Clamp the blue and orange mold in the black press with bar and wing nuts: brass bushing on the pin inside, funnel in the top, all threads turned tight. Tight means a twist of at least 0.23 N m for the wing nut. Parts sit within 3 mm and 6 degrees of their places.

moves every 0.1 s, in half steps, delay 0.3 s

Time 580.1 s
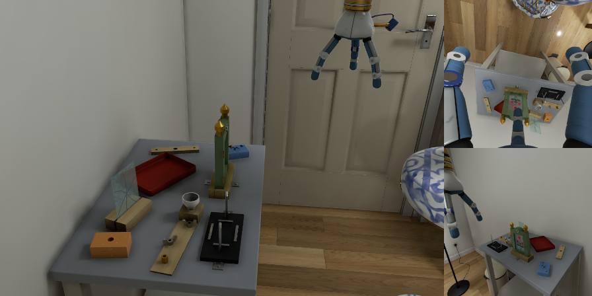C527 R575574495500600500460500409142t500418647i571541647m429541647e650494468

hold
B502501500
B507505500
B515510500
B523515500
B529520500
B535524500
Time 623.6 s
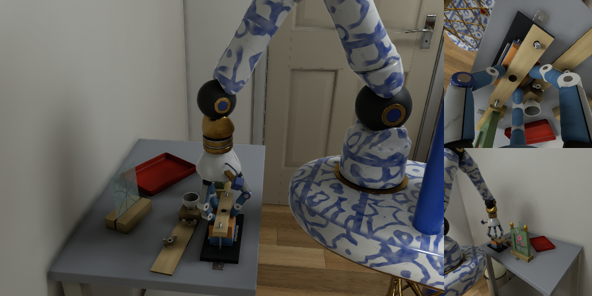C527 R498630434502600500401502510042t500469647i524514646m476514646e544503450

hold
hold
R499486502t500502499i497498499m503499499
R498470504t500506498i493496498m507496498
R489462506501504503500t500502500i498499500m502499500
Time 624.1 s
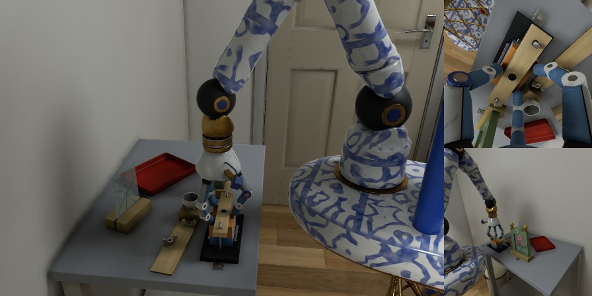C527 R498629434502600500401502510052t500466647i530517647m471517647e545503450

R475464513502508505500t500499501i501501501m498501501
R453482523503514508500i503502501
R433500532505520513500
R418520538505524518500
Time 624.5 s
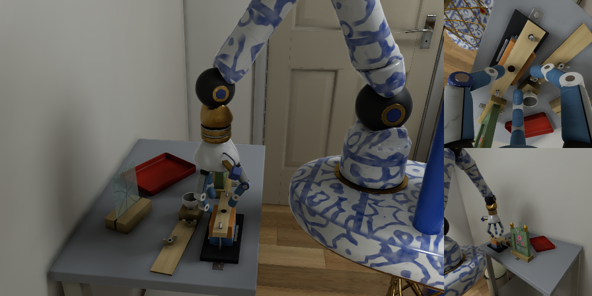C527 R496624435501600500401501512044t500469646i526515646m474515646e548501451

R415532539503526517500
R433544533502520514500
R453550523501514512500
R475546511501508507500
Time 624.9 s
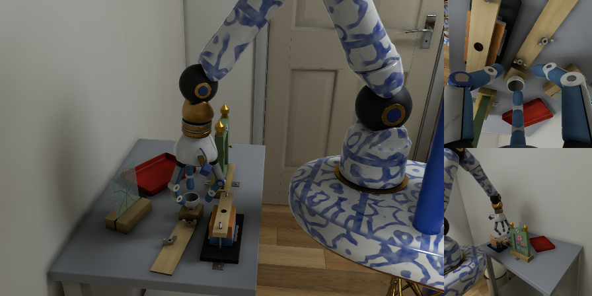C527 R482625442492600504404491526050t500467647i528516647m471516647e544503451

R491534505
R499520502501500503500
hold
hold
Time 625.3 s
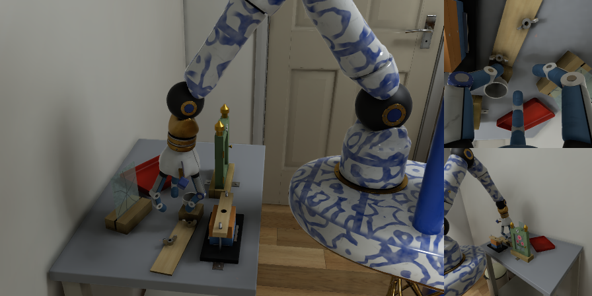C527 R473634446487599506407486535050t500467647i528516646m471516647e534509450

hold
R500510500
R501522498
R501526498
R500520500
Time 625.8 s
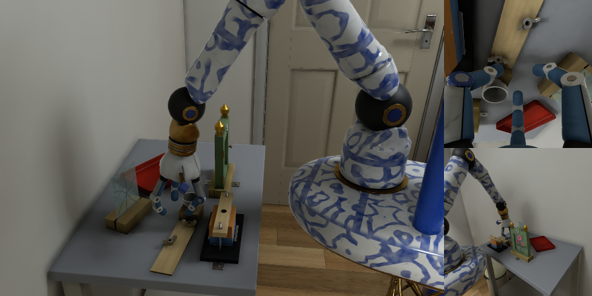C527 R473636446486599506407485535050t500467647i528516646m471516647e533510449

R500512500
R500508500
R499504497
R498502495
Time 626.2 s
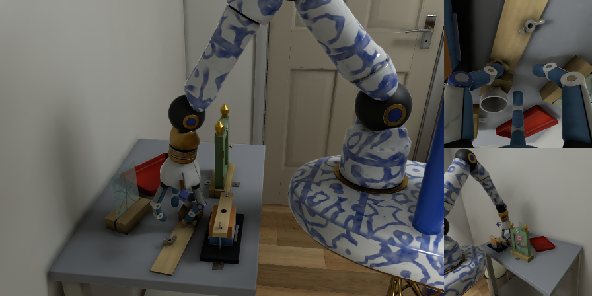C527 R473640446486599506407485535050t500467647i528516647m471516647e530513449

R496500489
R494500484
R494500480
R494500480
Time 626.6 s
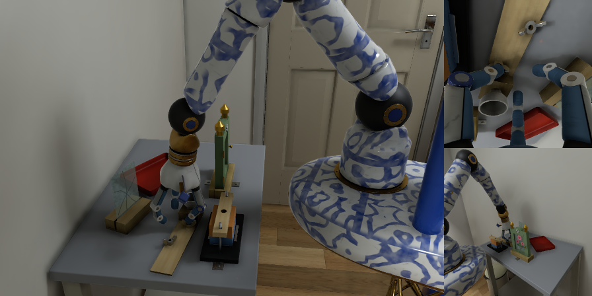C527 R473641445486599506407485535049t500468646i528516646m471516647e529513448

R496500485
R497500492t500499500
R499498497
R500492500t500499500
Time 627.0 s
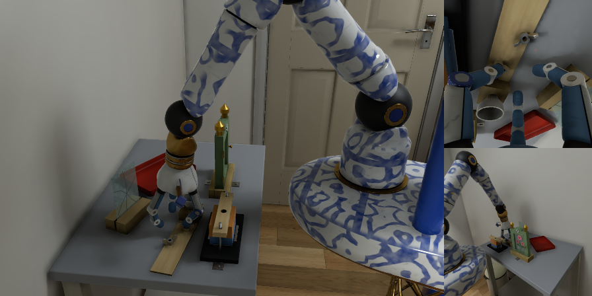C527 R471641442486599506407485535049t500467647i528516646m471516647e529514446

R500484500
R500480500
R500486500
Rt500501500
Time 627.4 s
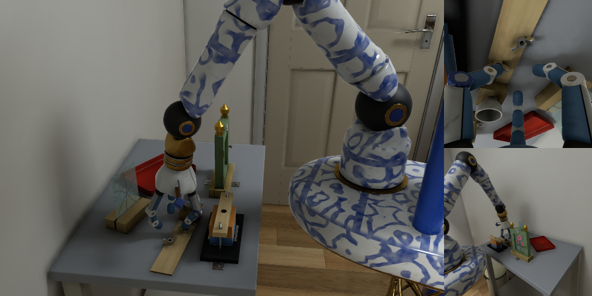C527 R471641441486599506407485535050t500467647i528516646m471516647e529514445

hold
hold
R502486501500494500500t500505500i496497500m505498500
R504472500501486498500
R510470498501468492500t500505500m505497500
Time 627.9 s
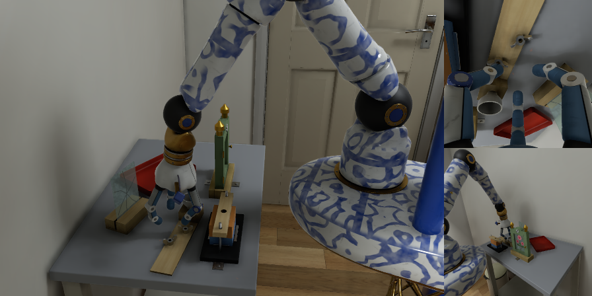C527 R471638441486599506407485535050t500467647i528516647m471516647e531513446

R515478496503450488500t500505500i496498500m504497500
R520490496502438486500t500503499i497498499m503498499
R522500495502434486500t500506498i492496497m508495497
R520508496499434487500t500501500i499500500m501500500
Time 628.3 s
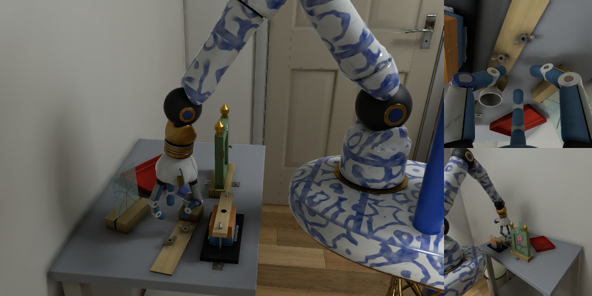C527 R472634440487599505404486524041t500472647i525514646m476515647e533510448

R518514495499438488500t500503499i497498499m504498499
R514516498498454490500t500498502i502501502m498501502
R510516498499470493500t500499501m498501501
R505510498t500498501
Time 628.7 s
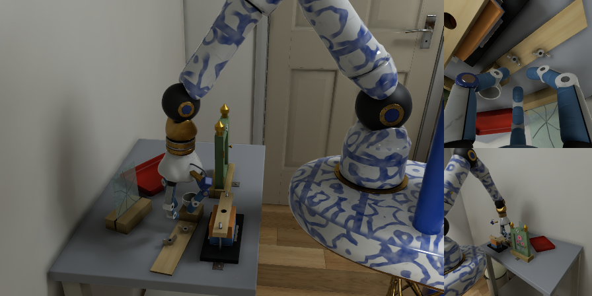C527 R476633439495600502403496478029t500477645i519511645m481511645e532511454

R503504499498496499500
hold
R499500502500500500500
hold
